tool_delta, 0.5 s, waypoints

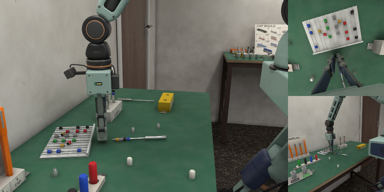R -117 311 678, 0 100 0, -9 0 100, 8. Base. Camera 340, 0 29 96, 100 0 0

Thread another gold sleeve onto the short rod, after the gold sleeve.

R497500503500500500492 B500500500
